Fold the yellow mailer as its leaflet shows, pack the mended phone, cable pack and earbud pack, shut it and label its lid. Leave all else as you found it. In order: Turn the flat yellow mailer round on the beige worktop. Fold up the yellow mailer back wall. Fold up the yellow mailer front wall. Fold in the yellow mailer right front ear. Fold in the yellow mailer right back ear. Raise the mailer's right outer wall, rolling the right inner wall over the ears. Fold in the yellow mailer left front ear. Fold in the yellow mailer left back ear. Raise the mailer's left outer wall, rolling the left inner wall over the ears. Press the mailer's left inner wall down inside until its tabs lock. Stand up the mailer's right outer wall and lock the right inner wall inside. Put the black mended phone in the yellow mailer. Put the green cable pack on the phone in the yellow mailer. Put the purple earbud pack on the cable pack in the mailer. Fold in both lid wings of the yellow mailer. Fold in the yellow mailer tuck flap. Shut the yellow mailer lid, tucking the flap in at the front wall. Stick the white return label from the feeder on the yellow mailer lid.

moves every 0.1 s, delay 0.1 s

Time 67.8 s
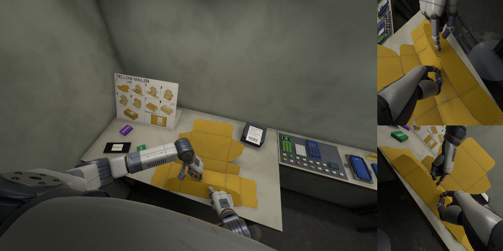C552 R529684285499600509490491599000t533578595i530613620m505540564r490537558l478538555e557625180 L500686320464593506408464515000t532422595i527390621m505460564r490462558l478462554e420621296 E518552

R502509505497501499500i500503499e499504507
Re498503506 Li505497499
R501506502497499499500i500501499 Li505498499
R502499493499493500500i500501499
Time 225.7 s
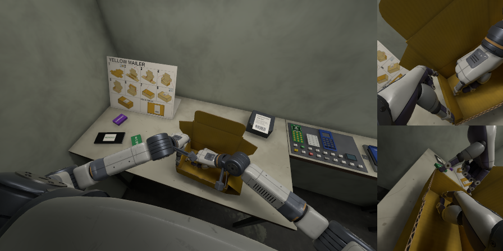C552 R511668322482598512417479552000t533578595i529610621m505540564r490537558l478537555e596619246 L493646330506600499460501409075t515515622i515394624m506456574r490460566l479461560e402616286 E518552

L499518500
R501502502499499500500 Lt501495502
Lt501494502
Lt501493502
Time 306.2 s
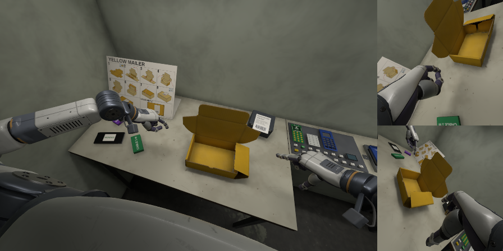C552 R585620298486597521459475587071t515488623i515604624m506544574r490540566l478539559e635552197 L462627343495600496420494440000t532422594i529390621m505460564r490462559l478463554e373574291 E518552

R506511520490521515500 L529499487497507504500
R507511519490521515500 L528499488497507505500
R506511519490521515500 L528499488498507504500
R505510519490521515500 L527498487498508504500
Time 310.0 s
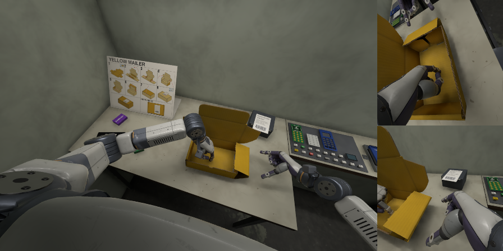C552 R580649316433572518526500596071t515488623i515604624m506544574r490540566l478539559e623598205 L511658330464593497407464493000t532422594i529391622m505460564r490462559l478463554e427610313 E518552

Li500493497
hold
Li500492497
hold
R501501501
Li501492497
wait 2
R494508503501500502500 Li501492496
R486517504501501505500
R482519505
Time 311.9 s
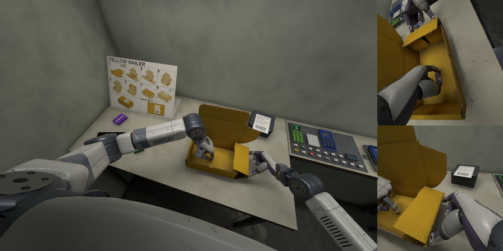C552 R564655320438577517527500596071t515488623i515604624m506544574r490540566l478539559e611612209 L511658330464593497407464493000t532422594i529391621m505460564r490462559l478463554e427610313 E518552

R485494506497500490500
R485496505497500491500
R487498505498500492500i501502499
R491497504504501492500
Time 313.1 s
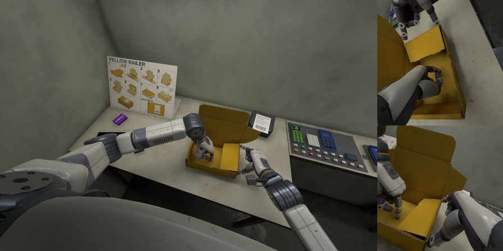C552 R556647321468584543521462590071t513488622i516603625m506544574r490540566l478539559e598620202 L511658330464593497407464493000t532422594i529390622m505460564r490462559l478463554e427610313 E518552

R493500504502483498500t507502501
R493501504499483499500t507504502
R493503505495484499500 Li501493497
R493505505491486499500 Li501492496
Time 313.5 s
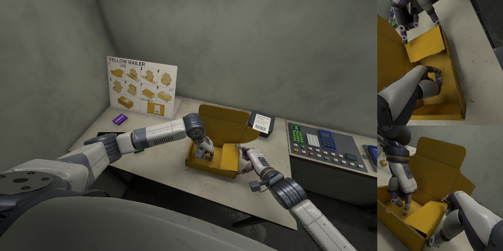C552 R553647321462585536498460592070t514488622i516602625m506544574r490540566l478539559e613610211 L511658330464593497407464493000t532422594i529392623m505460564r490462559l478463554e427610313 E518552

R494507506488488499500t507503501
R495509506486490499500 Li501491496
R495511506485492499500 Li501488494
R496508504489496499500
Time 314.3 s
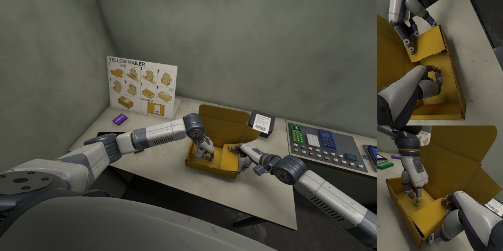C552 R550651322461592506478484596069t516489623i515602625m506544574r490540566l478539559e622600229 L511658330464593497407464493000t532422594i528391621m505460564r490462559l478463554e427610313 E518552

hold
Ri500504499
Rt506502500i501500500
hold
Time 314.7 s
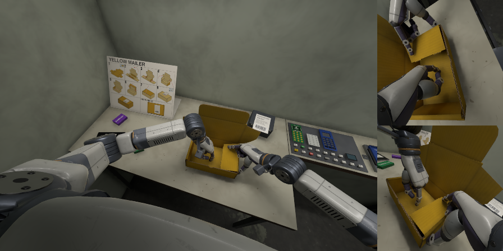C552 R550651322461592506477484596071t516490623i515607623m506544574r490540566l478539559e622600229 L511658330464593497407464493000t532422594i529391621m505460564r490462559l478463554e427610313 E518552

Rt505502501i500499501
Rt503502501
Rt503503501
hold
hold
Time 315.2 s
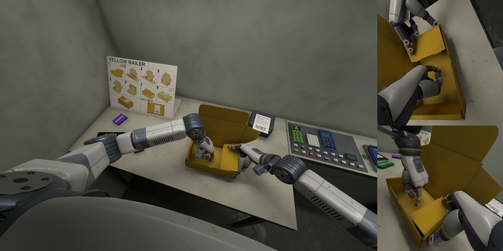C552 R550651322461592506478484596070t516489622i515605624m506544574r490540566l478539559e622600229 L511658330464593497407464493000t532422594i529391621m505460564r490462559l478463554e427610313 E518552

Rt503502500
hold
R498502502t504502501 Li501490497
Rt504503501
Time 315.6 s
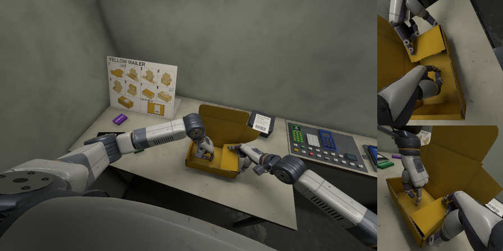C552 R550651322461592506478484596070t515490622i515605624m506544574r490540566l478539559e622600229 L511658330464593497407464493000t532422594i529391621m505460564r490462559l478463554e427610313 E518552

Rt504503501 Li502489496
hold
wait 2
Li502488494
hold
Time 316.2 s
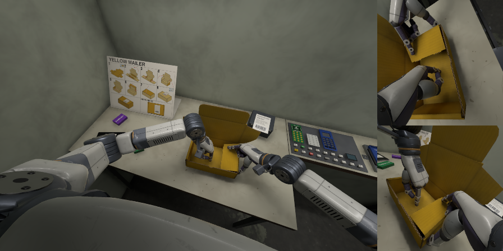C552 R550651322461592506477484596070t515490622i515605624m506544574r490540566l478539559e622600229 L511658330464593497407464493000t532422594i529391623m505460564r490462559l478463554e427610313 E518552

Li501488493
Li501490494
Li500494495
Li501494495
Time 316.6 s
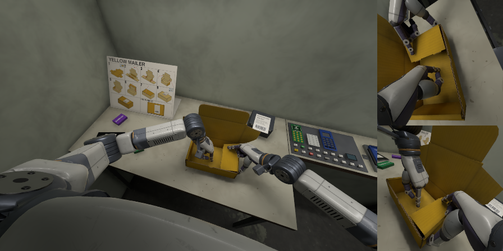C552 R550651322461592506477484596070t515490622i515605624m506544574r490540566l478539559e622600229 L511659330464593497407464493000t532422594i530384620m505460564r490462559l478463554e427610313 E518552

Ri500502499m499500501 Li500496496
Li501495495
Li500497496
Ri500503499 Li501496495
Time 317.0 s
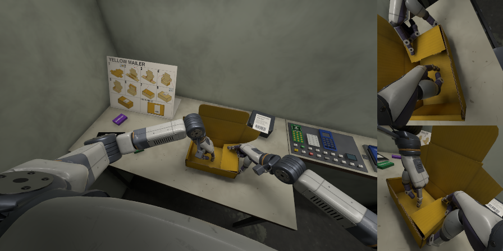C552 R550651322460592506478484596069t515490622i515603624m506544574r490540566l478539559e622600229 L511659330464593497407464493000t532422594i529384617m505460564r490462559l478463554e427610313 E518552

Ri500504499m501500500 Li500498497
Li500499498
Ri500501500 Li500500501
Ri500499500 Li500501502
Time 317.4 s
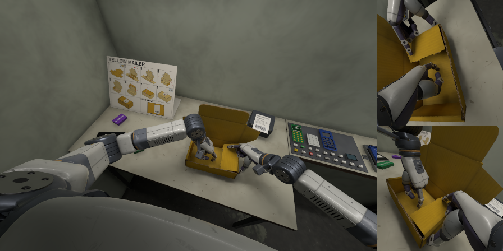C552 R550651322460592506478484596071t515490622i515607623m506544574r490540566l478539559e622600229 L511659330464593497407463493000t532422594i529384615m505460564r490462559l478463554e427610313 E518552

Li500501503
Li500502502
Li500502502
Ri500504499 Li500502502
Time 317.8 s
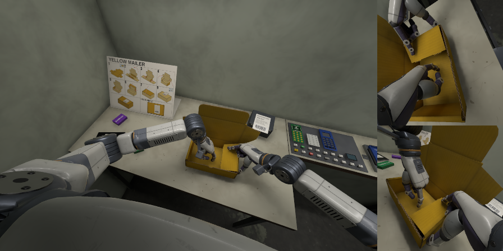C552 R550651322460592506478484596069t515490622i515602625m507544574r490540566l478539559e622600229 L511659330464593497407464493000t532422594i529385617m505460564r490462559l478463554e427610313 E518552

Li500503503
Ri499505498m499500501
Ri500502499 L497505500500501502500
L497498501500503496500
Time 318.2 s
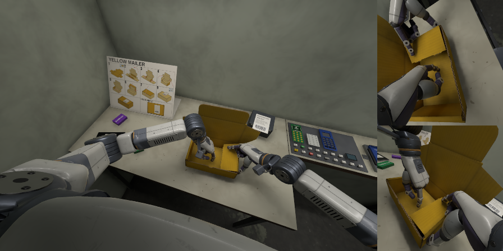C552 R550651322460592506478484596070t515490623i515605624m506544574r490540566l478539559e622600229 L512659330464593497407464493000t532422594i529385619m505460564r490462559l478463554e427610313 E518552

L498491502500505489500i501504502
L501485504500507483500i500505502
L503485504500508480500i500503501
Ri500504498m501500500 L506488506499508478500
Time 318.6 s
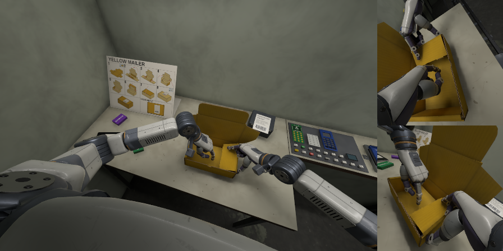C552 R550651322460592507478484596067t518491623i516603625m506544575r490540566l478539559e622600228 L513654330485599499401486502000t532422594i529391621m505460564r490462559l478463554e418609310 E518552

Rt500501500i499505498 L509491508499507477500
L511494508499506479500
Ri499505498 L514496505499505483500
Rt500501500i500503499 L517498502499503489500
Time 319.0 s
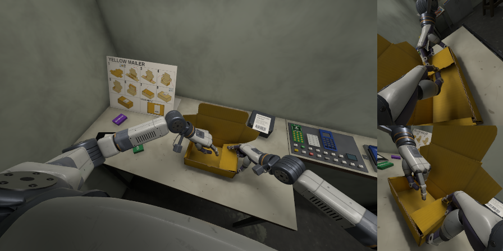C552 R550651322460591507478484596068t518491623i515605624m507544574r490540566l478539559e622600228 L518651333514599498402515511000t532422594i529391621m505460564r490462559l478463554e414610306 E518552

Ri500501500 L519499499499502493500
L520500496
L518502495
L514505496
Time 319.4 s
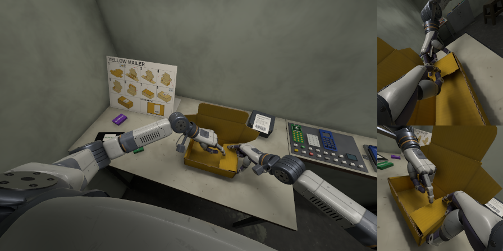C552 R550651322460591507478484596068t517492623i515606624m507544574r490540566l478539559e621600228 L525651332520598497403521513000t532422594i529391621m505460564r490462559l478463554e417612306 E518552

L509507498
Rm499500501 L504509499
L503511499
L502512499i499500500
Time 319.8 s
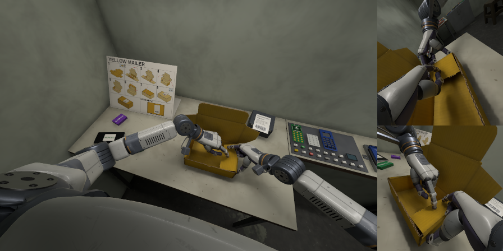C552 R550651322460592507478484596068t517492623i515606624m506544574r490540566l478539559e621600228 L529654331520598497403521513000t532422594i529390621m505460564r490462559l478463554e421614306 E518552

R500500500502501501500t500501500 L502511499
R502496498508503502500
R504492496514506503500
R505491495515510503500 L500501500
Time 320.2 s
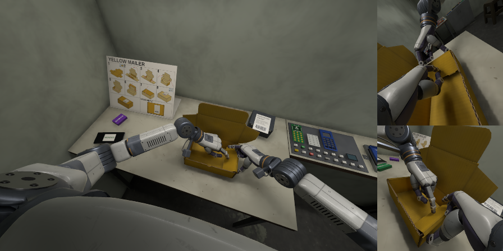C552 R550650322459590514481477595068t517492623i515606624m506544575r490540566l478539559e621601226 L529657331521598497403521513000t532422594i528390621m505460564r490462559l478463554e422615305 E518552

R505492495514513502500m501500499 Li500500501
R506495497510516501500t500500501
R508498498506518501500t499498501e464529466
R509500499502519502500t499498500e461528471 Li500499500
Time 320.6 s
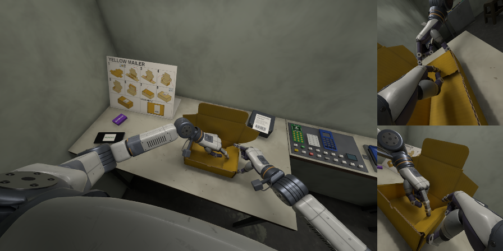C552 R553647321462585537500460592068t516492623i515606624m506544574r490540566l478539559e613610210 L529657331521598497403521513000t532422594i528390622m505460564r490462559l478463554e422615305 E518552

R509502499499518503500t499498500 Li501498499
R508504500494515505500t499497500
R507506502490511506500 L500500500
R505508504486506508500
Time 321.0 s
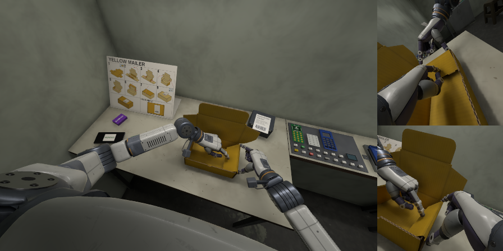C552 R556648321466585542523465591072t515488623i515606624m507544574r490540566l478539559e599620202 L529657331521598497403521513000t532422594i529389621m505460564r490462559l478463554e422615305 E518552

R504510505484502508500
R503510504483499507500
R502511503483498506500
R501512503486498504500i501499500 Li500501500
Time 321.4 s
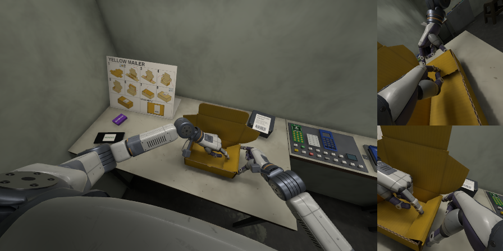C552 R557653322457588521528491596072t515488623i515606623m507544574r490540566l478539559e604618212 L529657331520598497403521513000t532422594i529389621m505460564r490462559l478463554e422615305 E518552

R501514502491498502500
R501516500495499501500i501500500
R501516500 Li499502500
R500510500
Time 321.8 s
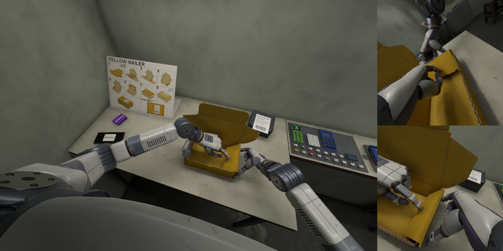C552 R558659322455588512527501596072t515488623i516606623m507544574r490540566l478539559e605618215 L529657331520598497403521513000t532422594i529390621m505460564r490462559l478463554e422615305 E518552

R500504500
Li500502500
Li500502501
Li500502501
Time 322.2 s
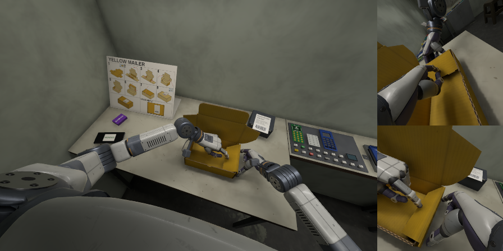C552 R558660322455588512527501596072t515488623i516606624m507544574r490540566l478539559e605618215 L529657331520598497403521513000t532422594i528392621m505460564r490462559l478463554e422615305 E518552

hold
Li500500501
R500499500 Li500499500
Li500498499
Li500497499
hold
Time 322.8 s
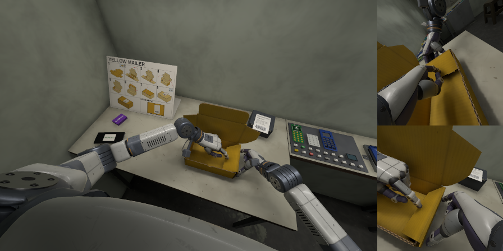C552 R558660322455588512527500596072t515488623i516606624m507544574r490540566l478539559e605618215 L529657331520598497403521513000t532422594i528392622m505460564r490462559l478463554e422615305 E518552

hold
hold
hold
Li501499499
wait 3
Ri499499500 Li500499500
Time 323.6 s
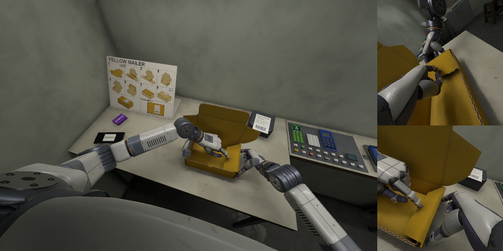C552 R558660322455588512527500596072t515488623i515605623m507544574r490540566l478539559e605618215 L529657331520598497403521513000t532422594i529389621m505460564r490462559l478463554e422615305 E518552

hold
Ri500499500
hold
Ri501501500
Li499500500
hold
hold
Li500501500
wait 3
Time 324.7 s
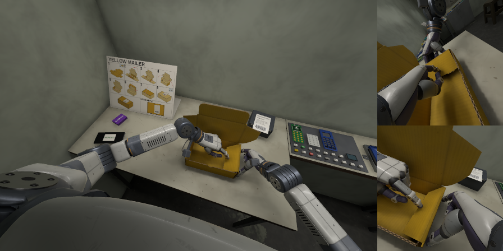C552 R558660322455588512527500596072t515488623i515605623m507544574r490540566l478539559e605618215 L529657331520598497403521513000t532422594i528390621m505460564r490462559l478463554e422615305 E518552

Ri500498500
Ri500497501
Ri501496501 Li501500501
Ri501496501
Ri501496501
Ri500496501 Li500499500
Ri500495502
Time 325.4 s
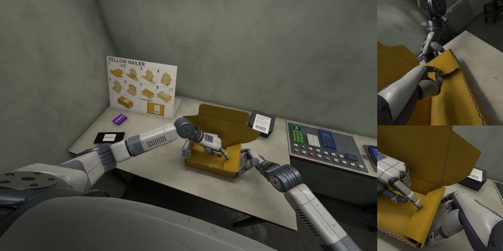C552 R558660322455588512527500596070t515488623i515601625m507544574r490540566l478539559e605618215 L529657331520598497403521513000t532422594i529390622m505460564r490462559l478463554e422615305 E518552

Ri500495502
Ri501495501 Li499500500
Ri501496501 Li500499499
Li500498499
Ri501499500 Li500499499
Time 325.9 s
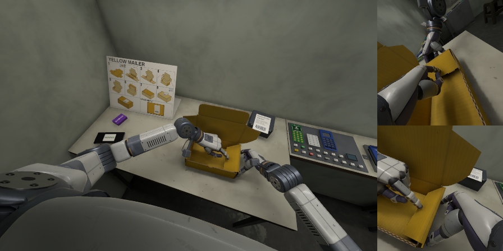C552 R558660322455588512527500596067t515488623i515596626m507544574r490540566l478539559e605618215 L529657331520598497403521513000t532422594i529390622m505460564r490462559l478463554e422615305 E518552

Li500499499
Ri501500500 Li500499499
Li499500499
hold
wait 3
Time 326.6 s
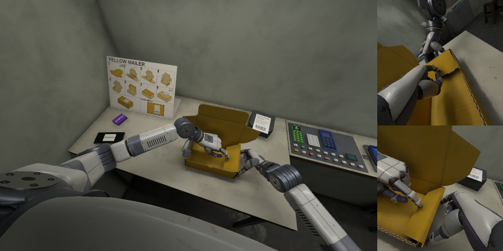C552 R558660322455588512527500596068t515488623i516597626m507544574r490540566l478539559e605618215 L529657331520598497403521513000t532422594i528390620m505460564r490462559l478463554e422615305 E518552

R499500500 L501506501
R498501500500501500500 L502512501500501500500
R498501501500502500500 L503516501500502500500
R498501501i500499500 L504515500
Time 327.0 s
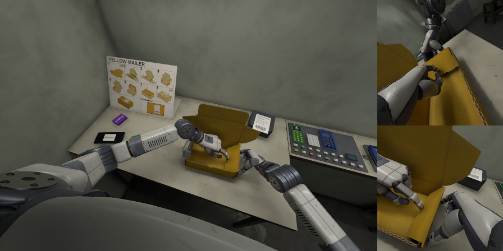C552 R557660322455588513528500596068t515488623i516597626m507544574r490540566l478539559e604619215 L530661331521598496403521514000t532422594i528390620m505460564r490462559l478463554e423616305 E518552

R498501501 L506512499i501500501
R498501500 L508509498
R498501500 L509506498i501501501
R498501500 L509505498
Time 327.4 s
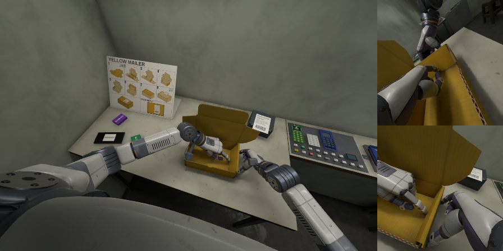C552 R557660322455588513529500596068t514487623i516596626m507544574r490540566l478539559e603619215 L532665331521598496403521515000t532422594i529390621m505460564r490462559l478463554e426617304 E518552

R498502501500501500500 L508503498
Rt501500500 L507501498
R498502500 L506500498500501500500
R498501500t502501500 L506500498i500499500
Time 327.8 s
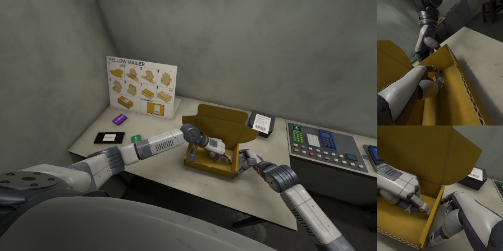C552 R556660322455588513529500596068t514487623i515596626m507544574r490540566l478539559e602620215 L536666330521598496403521515000t532422594i529392622m505460564r490462559l478463554e429618304 E518552

R498501501 L505500499
R498501501 L505501498i500496499
R497501501 L505502498i500496499
L504504499i500492497
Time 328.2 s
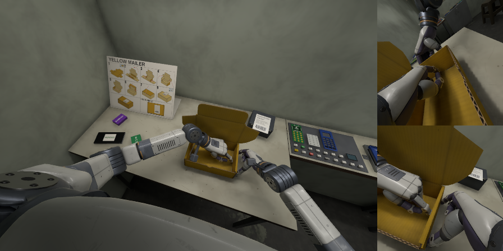C552 R556661322456589514530500596068t514487622i515596626m507544574r490540566l478539559e602620215 L537666329521598496404521516000t532422594i528397624m505460564r490462559l478463554e431618304 E518552

Rt503502501i501499501 L503505499i501490496
L503505499i501489496
Rt504502501 Li501488496
Rt505503501i502499500 Li501488495
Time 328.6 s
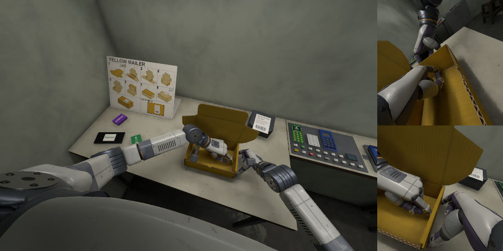C552 R556661322456589514530500596068t513487622i514596626m507544574r490540566l478539559e602620215 L538667330521598496404521516000t532422594i528397624m505460564r490462559l478463554e431618304 E518552

Ri502500500 Li501487495
Rt506504501i503501500 Li502486494
Ri503501500
hold
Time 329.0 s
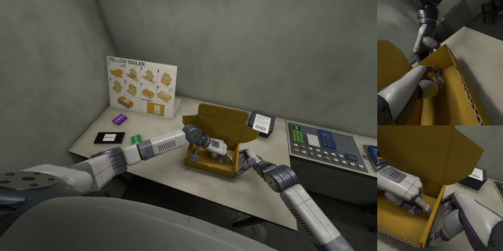C552 R556661322456589513530500596067t513488622i514597626m507544574r490540566l478539559e602620215 L537667330521598496404521516000t532422594i527395623m505460564r490462559l478463554e431618304 E518552

Rt506503501 Li503485494
Ri504500500 L503501498i503484494
Rt507502500 Li504484493
Li504484493
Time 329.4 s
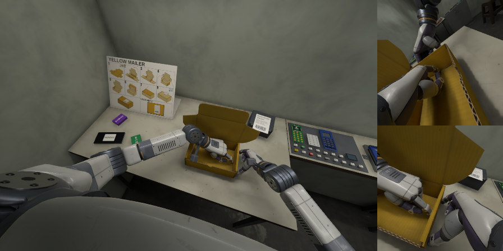C552 R557661322456589513530501596067t514489623i514598625m507544574r490540566l478539559e602620215 L537667330521598496403521515000t532422594i527393623m505460564r490462559l478463554e431618304 E518552

Ri504499501 Li504486493
Rt508502501i504498501 Li504484492
Ri504497501 Li505483492
Rt508503501i504496501
R495501501t508503501
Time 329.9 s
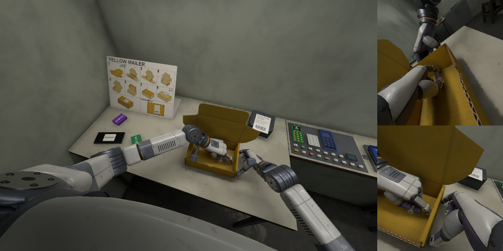C552 R557661322456589513530500596068t514488622i515598625m507544574r490540566l478539559e602620215 L537667330521598496403521515000t532422594i528393622m505460564r490462559l478463554e431618304 E518552

Li504483492
Ri504496502 Li505482491
Ri504495502
hold
Rt509502500
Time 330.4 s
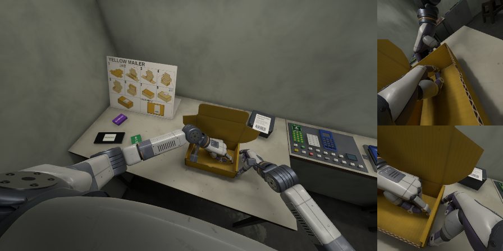C552 R557661322456589513530500596067t514489623i515597626m507544574r490540566l478539559e602620215 L537667330521598496403521515000t532422594i529392622m505460564r490462559l478463554e431618304 E518552

Ri504496501 Li504482490
Li504481490
Rt510503501i504497501
Rt509503501 Li504481490
Rt508503501i504498501 L505500497500500500500i504480490
Rt506503500
Li504480489
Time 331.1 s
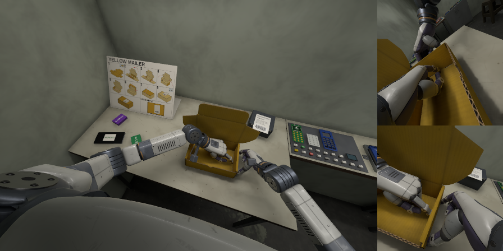C552 R557661322456589513530500596067t514489623i516597626m507544574r490540566l478539559e602620215 L537668330520598497403521515000t532422594i529391622m505460564r490462559l478463554e431618304 E518552

Rt506503500i504498500
Rt505502500i504499500
Rt504503501 Li505481488
Rt506503501 Li505483489
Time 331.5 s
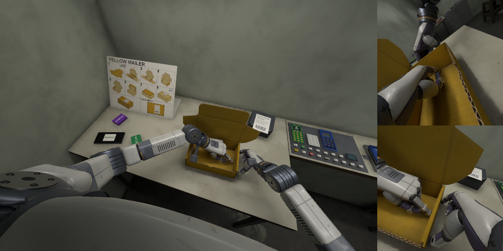C552 R557661322456589513530501595067t512490622i515598625m507544574r490540566l478539559e602620215 L537668330520598497403521515000t532422594i528390622m505460564r490462559l478463554e431618304 E518552

Ri504498501 Li505482488
Ri504497501 Li505482487
hold
Ri504496502 Li504487491
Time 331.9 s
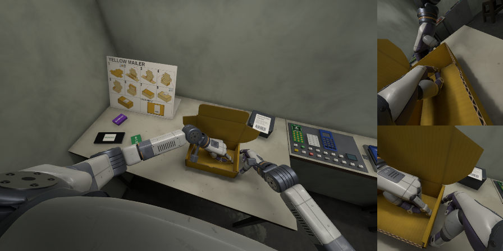C552 R557661322456589513530501595066t511490622i515598625m507544574r490540566l478539559e602620215 L537668330520598497403521515000t532422594i529390620m505460564r490462559l478463554e431618304 E518552

R494501501501499501500i504495502 L505499497i505483489
Li505480488
R495501501i504496501
Ri504497501 Li505483493
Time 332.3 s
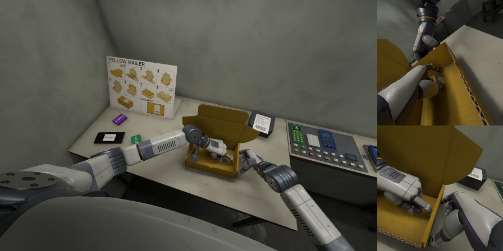C552 R557661322456589513529500596065t511490622i515597626m507544574r490540566l478539559e602620215 L537668330520598497403520515000t532422594i529389618m505460564r490462559l478463554e431618304 E518552

hold
Ri504498501 Li504485494
hold
Ri504499500 Li504483491
Li504483492
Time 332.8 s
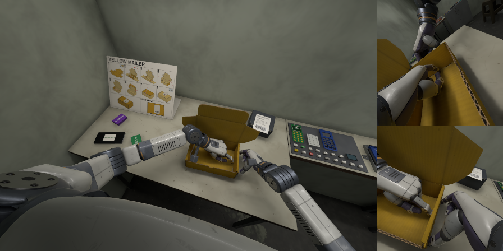C552 R557661322456589513529500596065t512490622i515598626m507544574r490540566l478539559e602620215 L537668330520598497403521515000t532422594i529390620m505460564r490462559l478463554e431618304 E518552

Ri504500500
R495501502 L504500497
Ri504499501 L503502498500500500500i504485493
R496501502501499501500 L503504498i505485492
